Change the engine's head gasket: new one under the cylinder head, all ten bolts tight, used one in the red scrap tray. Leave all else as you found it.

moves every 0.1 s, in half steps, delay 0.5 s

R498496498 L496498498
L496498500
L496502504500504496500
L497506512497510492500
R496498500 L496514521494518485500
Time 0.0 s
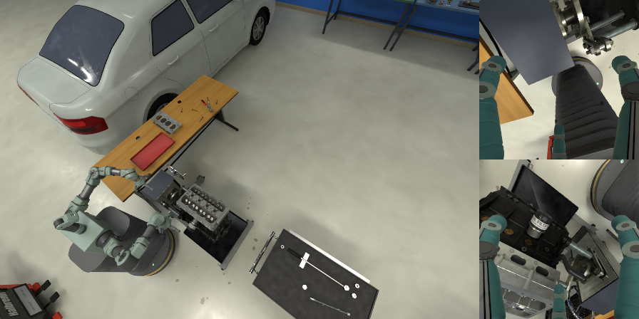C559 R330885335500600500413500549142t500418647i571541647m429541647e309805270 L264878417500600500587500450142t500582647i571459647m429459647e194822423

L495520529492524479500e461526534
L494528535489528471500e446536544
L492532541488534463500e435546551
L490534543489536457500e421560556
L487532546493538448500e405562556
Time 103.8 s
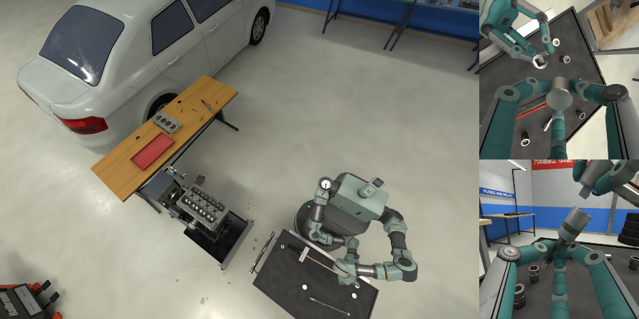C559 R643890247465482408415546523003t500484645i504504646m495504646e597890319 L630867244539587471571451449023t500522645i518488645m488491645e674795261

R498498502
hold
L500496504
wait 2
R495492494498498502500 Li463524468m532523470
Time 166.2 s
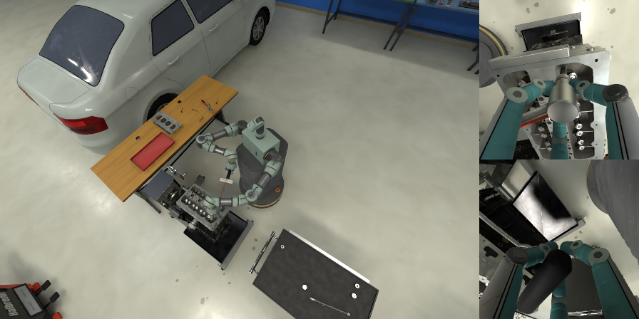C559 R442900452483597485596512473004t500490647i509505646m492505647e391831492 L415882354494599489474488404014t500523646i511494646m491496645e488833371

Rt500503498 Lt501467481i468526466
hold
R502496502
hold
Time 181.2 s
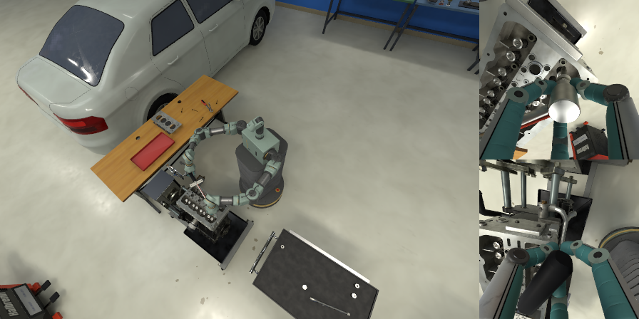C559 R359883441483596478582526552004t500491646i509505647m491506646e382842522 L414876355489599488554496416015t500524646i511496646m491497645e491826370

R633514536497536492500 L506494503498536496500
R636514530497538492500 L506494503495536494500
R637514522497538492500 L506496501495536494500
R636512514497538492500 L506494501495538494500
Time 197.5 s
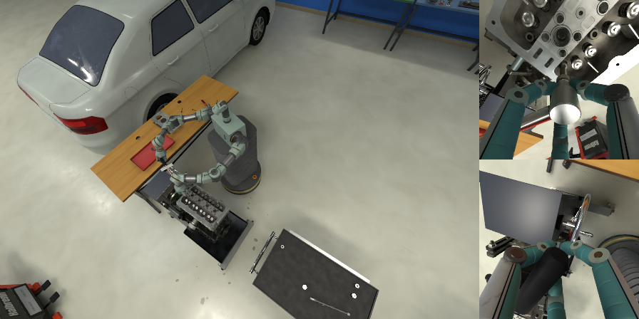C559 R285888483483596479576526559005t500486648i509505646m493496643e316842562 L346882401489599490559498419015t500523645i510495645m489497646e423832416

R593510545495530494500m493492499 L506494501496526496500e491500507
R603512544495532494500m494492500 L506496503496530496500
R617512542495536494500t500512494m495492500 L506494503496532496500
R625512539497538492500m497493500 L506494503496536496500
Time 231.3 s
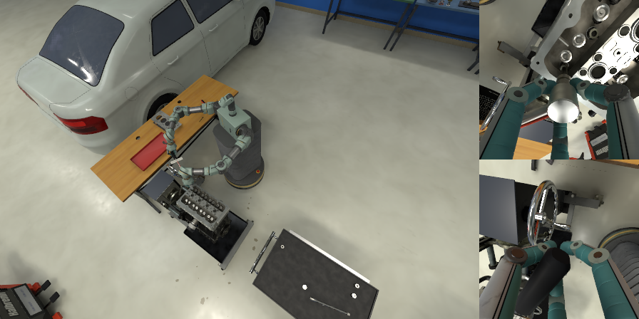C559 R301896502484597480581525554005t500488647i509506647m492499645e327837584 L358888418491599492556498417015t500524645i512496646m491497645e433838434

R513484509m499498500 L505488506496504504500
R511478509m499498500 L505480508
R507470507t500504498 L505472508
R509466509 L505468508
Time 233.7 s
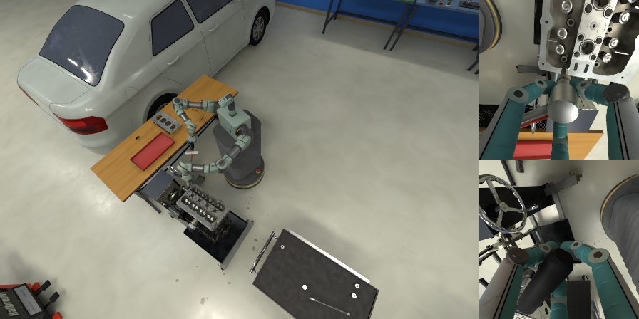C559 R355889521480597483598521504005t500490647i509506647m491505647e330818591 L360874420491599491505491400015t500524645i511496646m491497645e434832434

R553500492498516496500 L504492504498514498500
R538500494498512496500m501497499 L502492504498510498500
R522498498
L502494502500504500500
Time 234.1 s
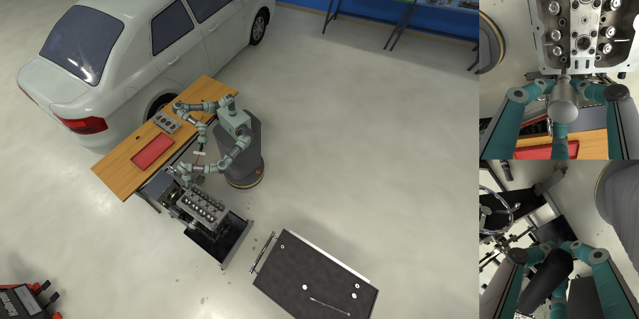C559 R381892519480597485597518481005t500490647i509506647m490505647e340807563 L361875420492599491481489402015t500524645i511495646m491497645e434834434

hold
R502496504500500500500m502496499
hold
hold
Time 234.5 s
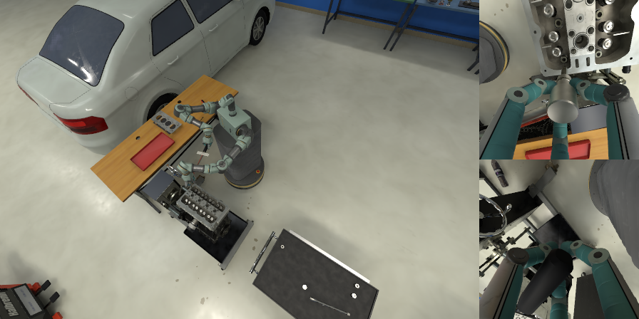C559 R388893517480597486595516473005t500490647i509506647m490506647e345804555 L361875420492599490474489404015t500524645i511495646m491497645e434834434

Rm502496499 B500501500
Rt500502499 B499502500
Rm503496499 B499504500
B498505500
Rm503496498 B498507500
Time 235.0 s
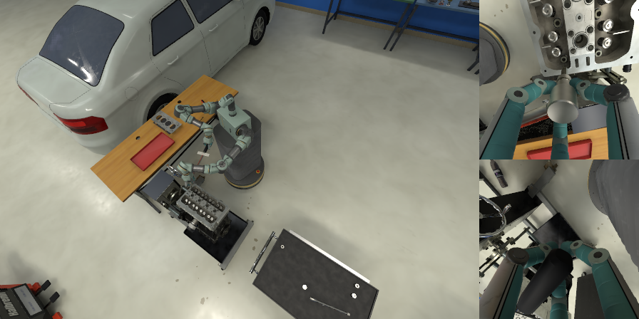C559 R388893517480597487595516473005t500490647i509506647m490505647e345804554 L361875420492599491473489404015t500524645i511495646m491497645e434834434

B498508500
Rm503496498 B498509500
L502494502 B497509500
Rt500503498 B496510499
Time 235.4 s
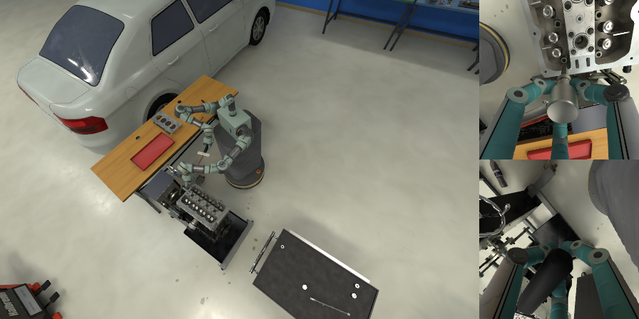C559 R389893517480597487595516473005t500489647i509506647m490505647e346804554 L362875420492599491473489404015t500524645i511495646m491497645e435834433

B497511499
B497511500
Rm503496498 Lt499465477i473523473 B497511500
B497510500
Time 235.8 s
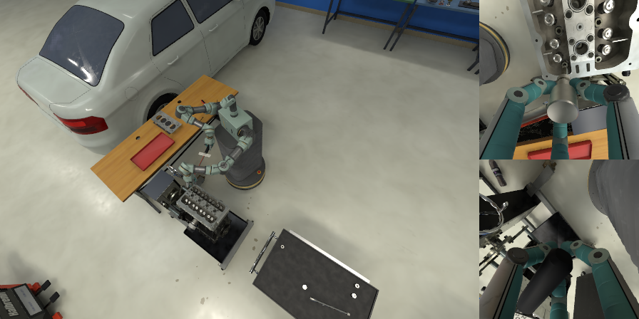C559 R392893514480597487595516473005t500489647i509506647m491505647e348804552 L365875417492599491473489404015t500524645i511495646m491497645e437834431

Rt500503499 B497510500
Rm503497498 B497509500
B497508500
R502494504 B498506500
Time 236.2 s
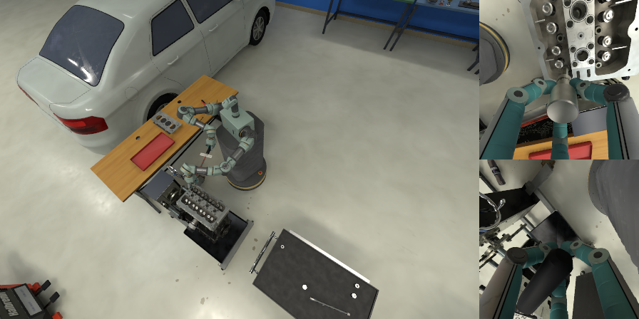C559 R396893512480597487595516473005t500490646i509506647m491505647e353804549 L369875415492599491473489404015t500524645i511495646m491497645e442834428

Rt500503499 B499505500
B499504500
Rm502496498
B499503500
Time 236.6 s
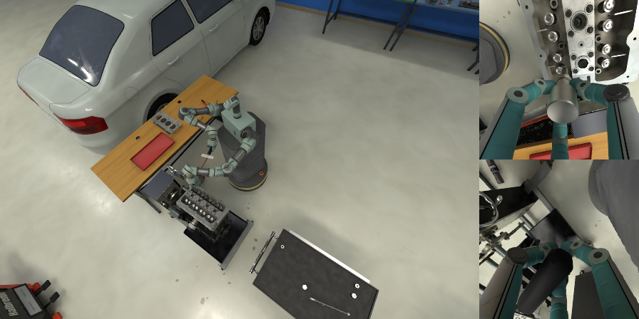C559 R399893510480597487595516473004t500490646i509506647m492505646e355804547 L371875413492599491473489404015t500524645i511495646m491497645e444834426

Rm501496499 B497509499
B495516499
B496515500
hold
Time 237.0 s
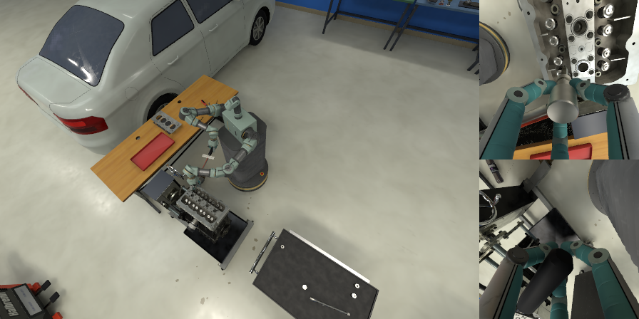C559 R400893508480597487595516473004t500490647i509506647m492505646e357804546 L373875411492599491473489404015t500524645i511495646m491497645e446834425

hold
hold
hold
hold
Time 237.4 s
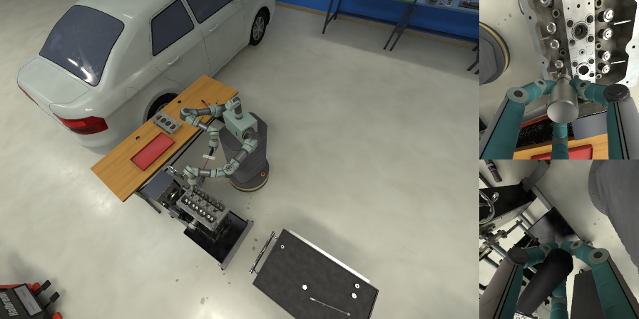C559 R404893506480597487595516472004t500490647i509506647m491505646e361804544 L377874410492599491473489404015t500524645i511495646m491497645e450834422

hold
hold
hold
hold
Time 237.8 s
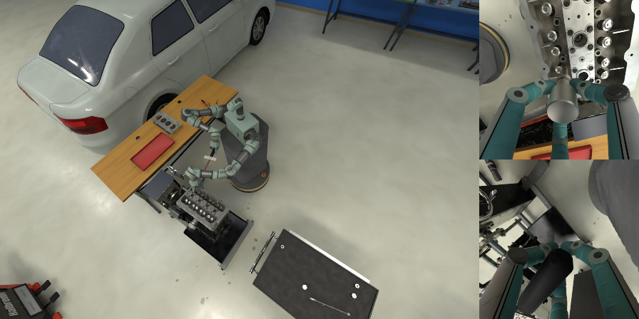C559 R404893506480597487595516473004t500490647i509506647m491505647e361804543 L377875409492599491473489404015t500524645i511495646m491497645e450834422

Lt499465478i472524473m528523472
Rm501495499
hold
R502506502500500498500 L504502502500500498500
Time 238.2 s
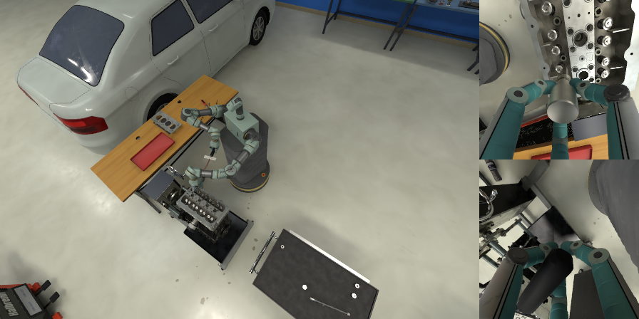C559 R405892505480597487595516473004t500490647i509506647m491505647e361804543 L377875409492599491473489404015t500524645i511495646m491497645e450834422

R502520500499498494500 L504520500499500494500
R502532500499498492500 L504534500499500492500
R500532498 L500536498
R500528498 L498528500
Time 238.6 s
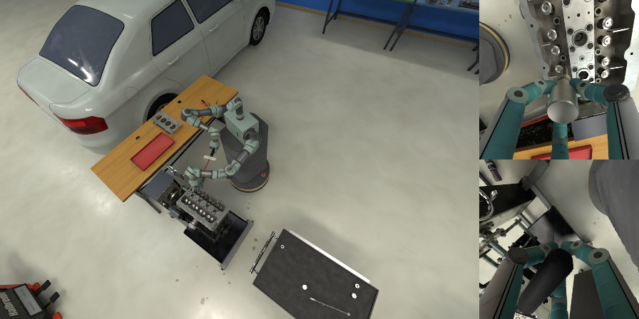C559 R404893506480597487595516473005t500490647i509506647m491505647e361804543 L377875409492599491473489404015t500524645i511495646m491497645e450834422

R500520498 L500520500
R500514500 L502512502
R500504502m501495498
L502496504
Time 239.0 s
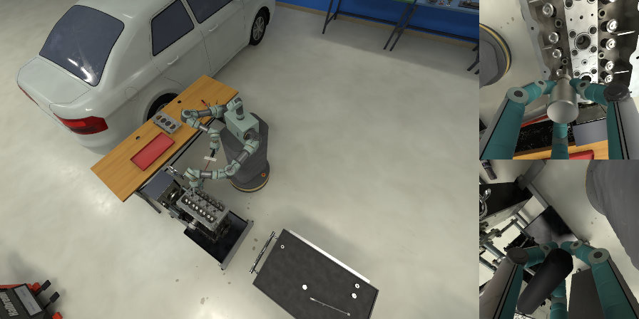C559 R405897505483598487596513474005t500490647i509506647m491505647e359808543 L377879408495599491473490404015t500524645i511495646m491497645e449836423

hold
hold
Rm501496499
R502498502 L502496502
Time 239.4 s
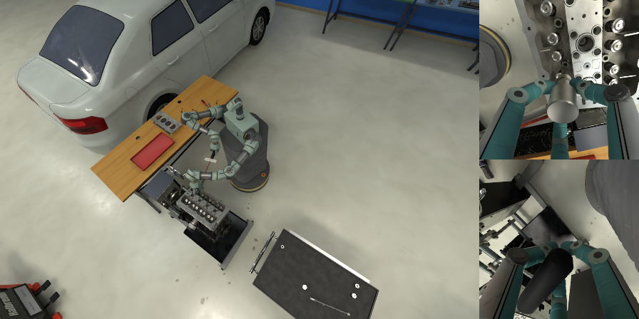C559 R404901504484598487596512474005t500490647i509506647m491505647e358813542 L377884407496599491473490404015t500524645i511495646m491497645e448839423

R502502500 L502500502
R500506500500502500500 L502506500
R500506500m501496499 L502506500
R500506500 L502506502
R502504502 L502504502
R502504502 L502504504
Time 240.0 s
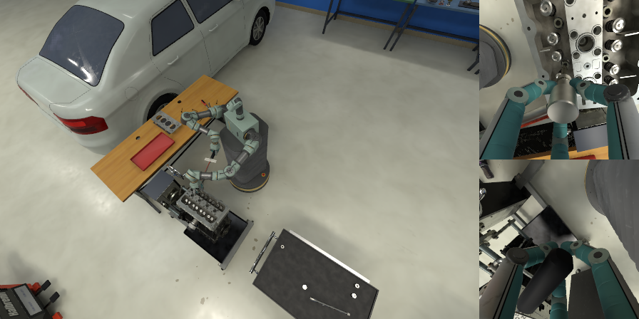C559 R404901504484598486596512474004t500490647i509506647m491505646e358814541 L377884407496599490473490404015t500524645i511495646m491497645e448839423

R500504502 L500502504
R500506502 L500502502
R500508500m500496499 L500504502
R500506500 L502504502
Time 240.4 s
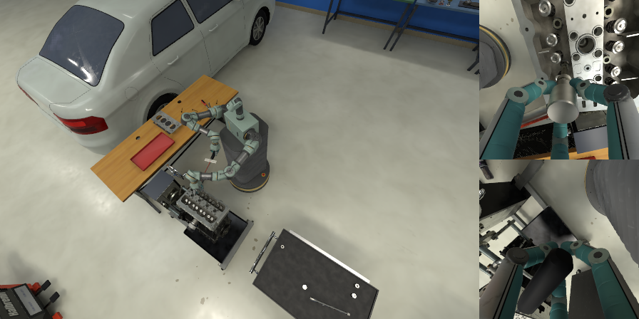C559 R404903504484598487596512473004t500490647i509506647m491505646e358815541 L377886407496599491473490404015t500524645i511495646m491497645e448841423

hold
R502498502
hold
L502496504
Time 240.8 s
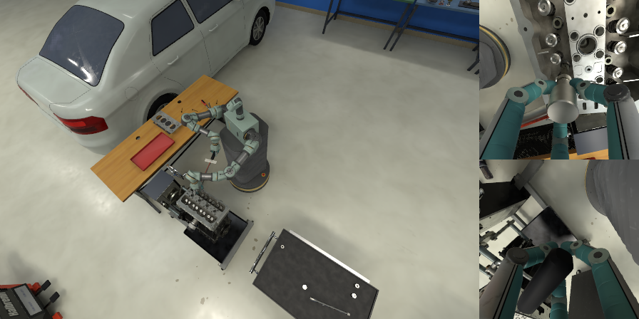C559 R404905504484598487596512473004t500490647i509506647m491505646e358817540 L376887407495599490473490404015t500524645i511495646m491497645e448842423

hold
R490494505500498502500 L502496504500496500500
R471492511500492504500 L500496504500492500500
R451492515503488506500 L498496504502486500500
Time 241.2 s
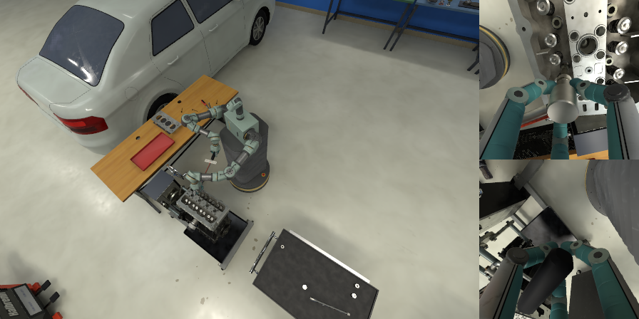C559 R404906503484598487596512473004t500490647i509506647m491505646e357818540 L376889407495599490473490404015t500524645i511495646m491497645e448842423

R443492516503486506500 L498496504502484500500
R441492514503488506500t500499500m500491499 L498496504502486502500
R443492512501490506500t500498501i500499500m502489498 L498496502500488502500
R443494512501492506500m503483497 L500496502500488504500
R447494512500494504500m504477496e474518555 L500496502500488502500
R447494510500494502500t500499500i498499499m506471494e476520555 L502496502500488502500
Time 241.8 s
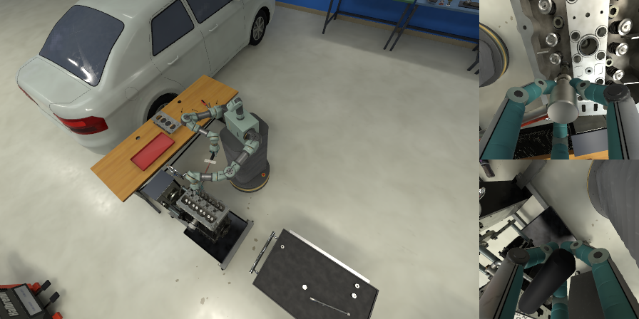C559 R399906505483598487597514479006t500492646i509506647m491511647e355818545 L376889407496599491478490403015t500524645i512496646m491497645e447842423

R447494510498496500500i498499499m507466493e476520557 L500496502500490500500
R443494510498498500500i498499499m509462492 L500496502500490500500
R443494508498498500500i498499499m511458490 L502496502500490500500
R439496508498500500500m513454488 L502496502500488500500t499465478i470522472
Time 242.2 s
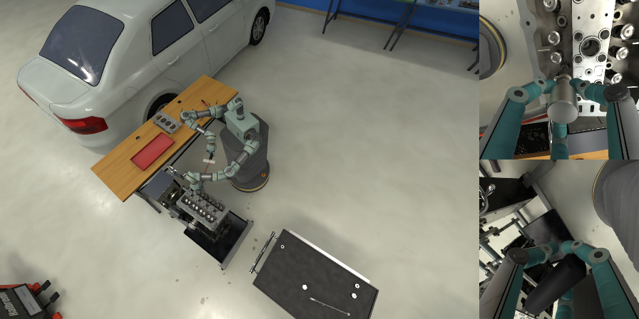C559 R394905506481597487597518486016t500491646i510506647m489525649e352818550 L376889407495599491484490402015t500524645i512496646m491496645e447842424

R437494509498500500500m513448487 L502496502500488500500
R435494511498500498500m514444485 L500496502500488500500
R433494509498500498500m516441482 L502496502500490500500
R433494509498500498500m517439480 L502496502500490500500
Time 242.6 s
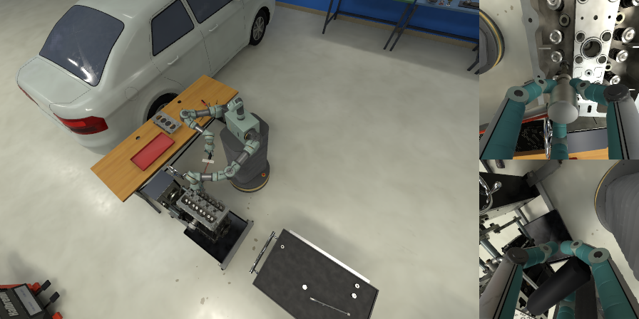C559 R389904506480597486598519493020t500490646i510505647m487531648e350820556 L376889407494599491489491401015t500524645i513497646m492496645e447842424

R430494507498500498500i498499499m518437477 L502496502500490500500t499465478i470521472m527526471
R432492507498500498500i497500499m518438477 L502496502500488500500
R432492507498500498500 L500496502500488500500
R432492507498500498500i496502499m516439477 L500496502502488500500
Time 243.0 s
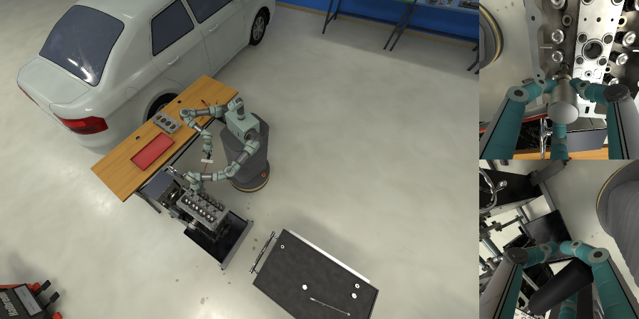C559 R384904507479597486598521500022t500490646i509505647m489534648e348822562 L375889407494599492495491400015t500524645i513497646m492495645e447842424

R432492507498500498500 L500496502502490500500
R430490505498498498500i495503499 L502496502500490500500
R426490504498498500500 L500496502500488500500
R420490502498496500500 L500496502500486500500
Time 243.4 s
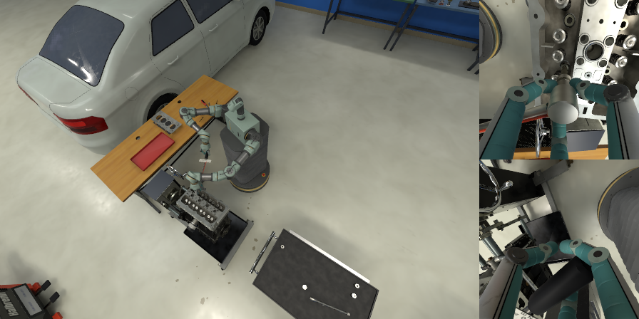C559 R378903507480597485598521505020t500490646i511503647m492532647e346823567 L375889407493599492500492400015t500524645i512497646m492496645e447841424

R416488501498496500500i494504499m516440476 L500496502502484502500i470520472m526527471
R409486499498494500500 L500496502502484502500
R405486498500492500500i493504499 L500496502502482502500
R401484494500490500500 L500496502500482502500
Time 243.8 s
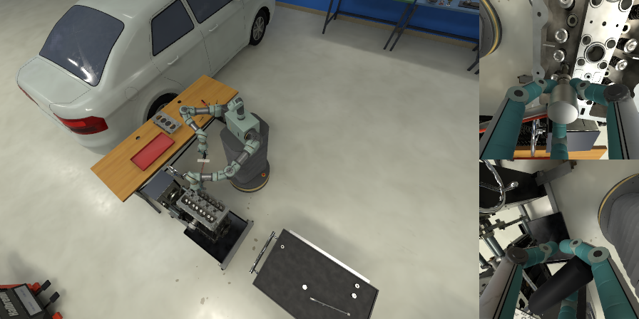C559 R373903507480597485597521510020t500490646i511503647m493531646e345824572 L375889407493599492505492400015t500524645i512497646m492496645e447841424

R396484491498490500500i492505499 L500496502500480502500
R392482485498488502500 L500496502502478502500
R387480482498486502500 L500496502502476502500
R385478478500484502500i490505497 L500496502502474502500i469519472
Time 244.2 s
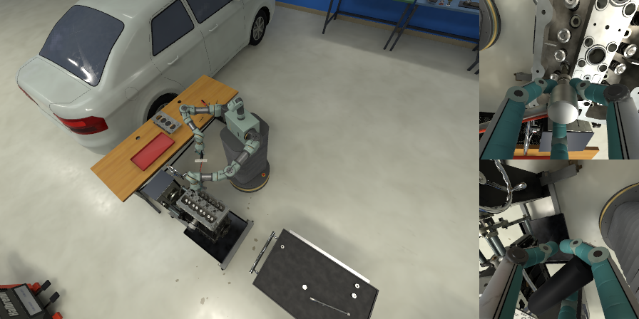C559 R365902506480597484596523517019t500490646i511503647m494530645e345826577 L375888407493599492514493401015t500524645i512496646m491496645e447841424

R382476472500484502500i489505496m513442478 L500496502502474502500
R380474466500482502500i488505496 L500496502502472504500
R377472461500482504500i487505496 L500496502504472504500
R377472455500480504500 L500496502504470504500
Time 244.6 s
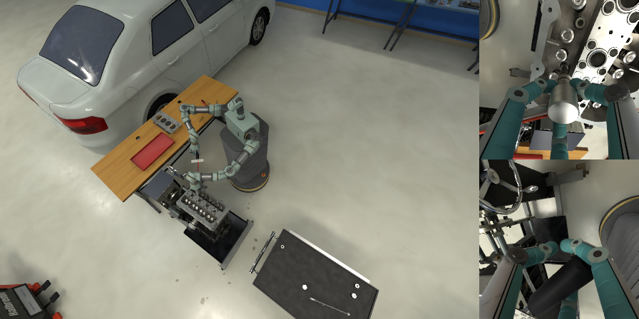C559 R353901504481597483593524528019t500490646i512504648m496529645e344828580 L375888406492599492525494403015t500524645i512496646m491496645e447841423

R376470447502478504500i486506496m511443479 L500496502504468504500
R384470446502478504500i485506495 L500496502502470504500
R396472447502482502500 L500496502502472504500
R419474454500486502500i486504495m511453479 L500496502502478502500
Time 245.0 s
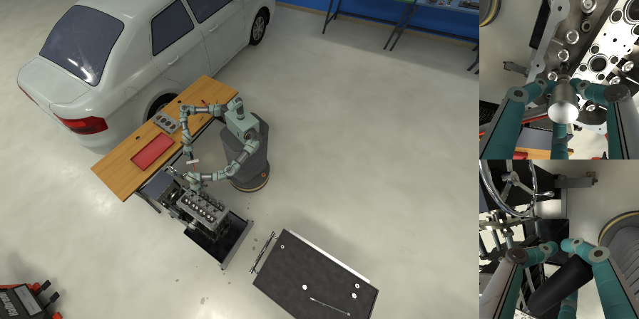C559 R340899500481597482588524540019t500490646i513504647m497528645e344830580 L375888406492599492537496407015t500524645i512496646m491496645e448840423

R438476462500490502500i494500497m510464479 L500496502502482502500
R457478474t500503499i505495501m509470482
R472480485i508494502m508472483 L500496504
Rt500506498m507473484 L500496504500498500500
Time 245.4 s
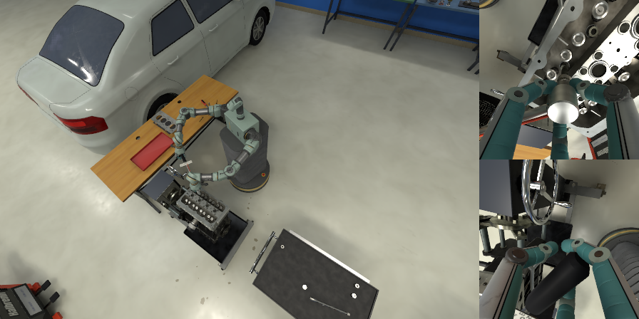C559 R322896492482596480580526555011t500490646i511507647m497517645e344834573 L375888406491599492553498415015t500524645i511496646m491496645e449840423

Rt500507498i503498501m505474485
R490484499498504498500t500508498i502499501m504475487
Rt500508497m503476488
Rt500508496m503476488
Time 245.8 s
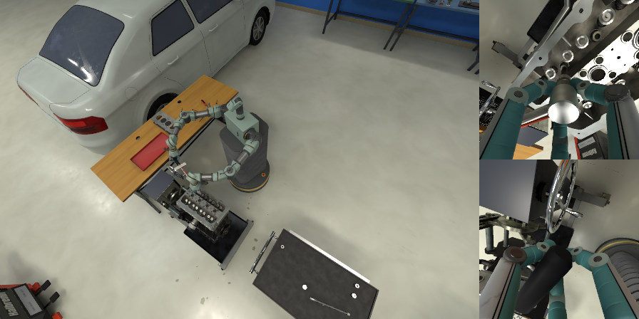C559 R312894485483596480573526563004t500486648i502510644m496497643e345836564 L374888406491599492562500422015t500524645i511495646m490497645e449839422

Rt500509496m502477489
R498486504498510498500m502478490 L502496504500504502500
R514486515498514498500t500509496m501479491 L505494508496510504500
R522484522498516498500m500479492 L507490509496512504500
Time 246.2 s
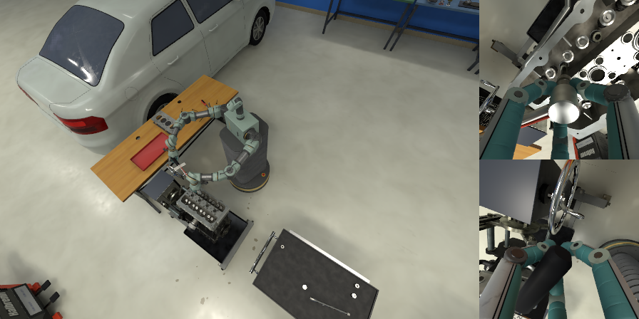C559 R311894485482596480573527563003t500486648i508506646m495497643e345836563 L374888406491599492563500422015t500524645i511495646m490497645e449839422

R518478518498514496500m500480493 L507484509496508502500i472521473
R509470511t500510495m499481493 L505476508
R503464506t500511495m498482494 L505472508
R509464509500508498500m497483495 L505472506500502500500
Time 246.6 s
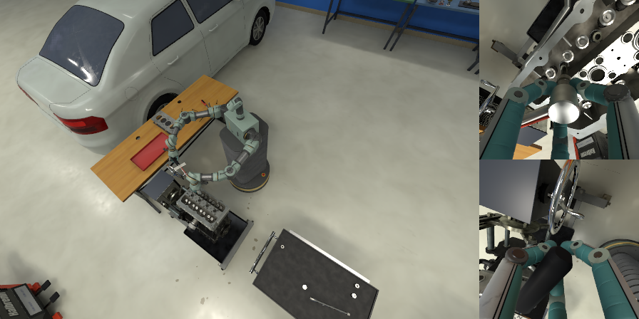C559 R312894486482596480573527562003t500488648i509505647m494498644e345835565 L375888406490599492561500421015t500524645i511495646m490497645e450839422

R524478520500510498500t500513494m496485496e501480512 L507476505500508500500i473521474m529525470
R543490530498516498500t500514493m495486496 L506482503498512498500
R556498536498520496500t500515493m494487497 L506488503498516498500
R567504541498524496500t500515493m494488498 L506492503498520498500
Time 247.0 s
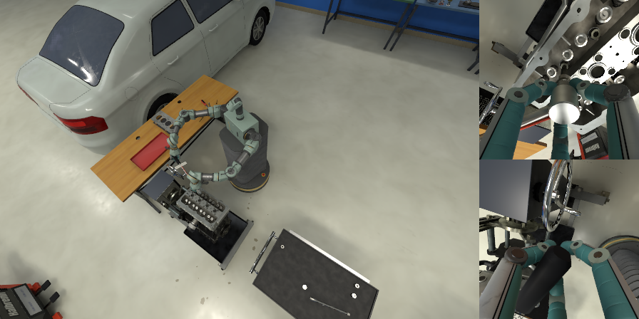C559 R314892488482596480576527559005t500486648i509505647m494497644e344834568 L375886406488599491558499419015t500524645i510495645m489497646e452839420

R573508543497526494500t500515493m493488499 L504494504498522498500
R585510545495528494500m493489499 L506496503498526496500
R597512544495532494500t500515493m493490499 L506494503498528496500
R609512545495534494500t500514493m493490499 L506494503498532496500t499465478m530525469
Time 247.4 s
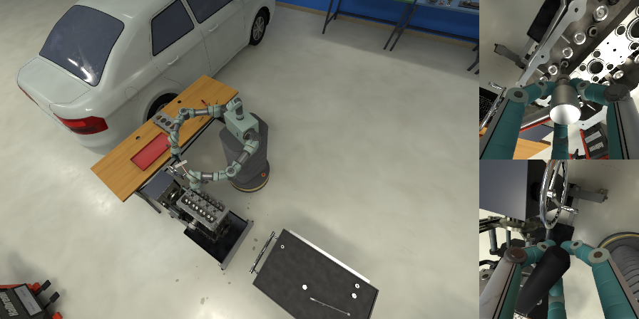C559 R318890491482596480579526555004t500487648i509505647m494497644e344830571 L375884407489599491555499416015t500524645i510495645m489497646e452837420

R619514544497536494500t500514493m494491499 L504494504498534496500
R629514539497538494500m495491499 L504496504495536494500
R634516532497540492500t500511494m496491499 L504496504495536494500
R635514524495540492500m497491499 L506494503496536496500t499465478i474522475m530524469
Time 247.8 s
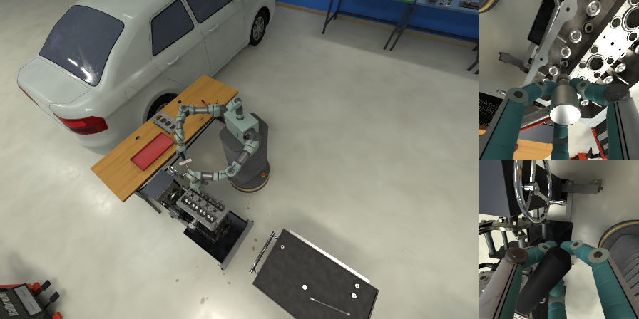C559 R331892498481596481587525543004t500489647i509505647m491499645e344828579 L375884407489599491542497410015t500524645i510495645m489497646e452838421

R637514518495540492500t500509495m497492499 L506494503498536496500
R638510510495540494500t500508495m498492498 L506494503498536496500
R639510504497540494500t500507496m499492498 L506494503496536496500
R638508496497540494500m499493498 L506494501496536496500
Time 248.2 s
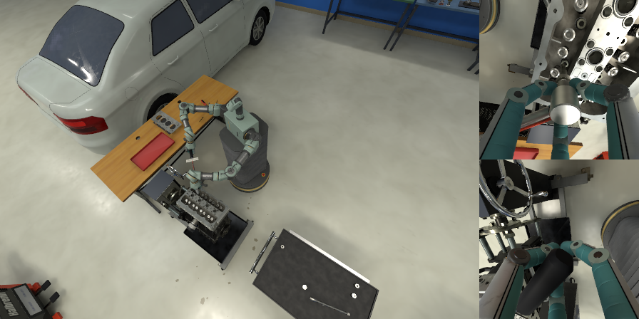C559 R351895505480596483594524524004t500493646i509505647m488501647e344825583 L376884407490599492523494403015t500524645i510495645m489497646e451839421

R638508490497540492500t500506497m500493499 L508494501496536496500
R623508485497534492500t500505498m500494499 L506494501497532494500
R597504486497528494500t500504498 L506494501498524496500
R567502491498520496500t500504498m501494498 L504494502498516498500
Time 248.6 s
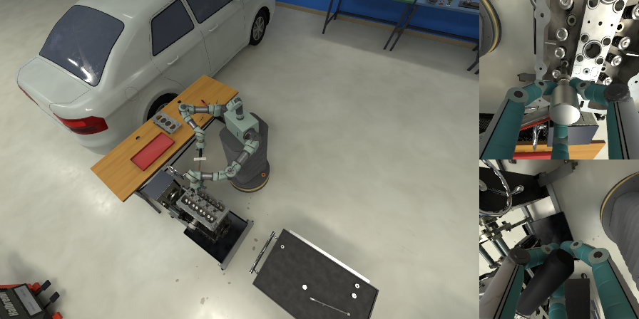C559 R374898508480597484598521502003t500494645i509506647m489502647e346820574 L376884408491599492501492400015t500524645i510495645m490497646e450839421

R548500495498514498500t500504498 L502494504498512500500
R532498499498510498500t500503499m502495498
R518498500 L502492502
Rt500502499m502496498 Lt499465478m531524468
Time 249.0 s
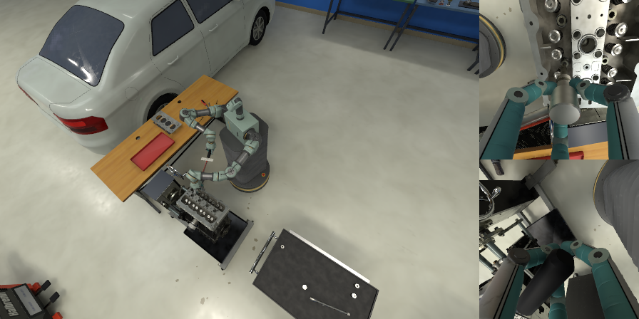C559 R398901506480597487596517480004t500493645i509505647m489503647e356812546 L377884407492599492478490403015t500524645i510495645m490497646e450840422

Rm503496498
Rt500502499
Rm503497499
R502498504t500502499 L504494500
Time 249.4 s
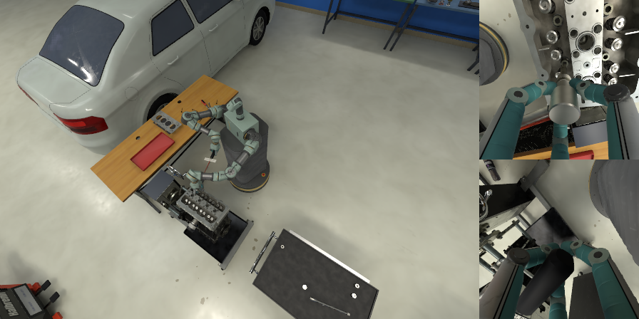C559 R404901504480597487595516473004t500492646i509505647m489503647e361811539 L377884408492599492473490404015t500524645i510495645m490497646e450841421

R504504500500500504500 L504498498500500504500
R504510500t500501499m503497498 L504502498
R502510500500500504500 L504506498498500504500
R500508502t500501500 L504506500498500502500t499465479i474523476
R500506502m502498499 L502504502
R500506504m502498499 L500502502
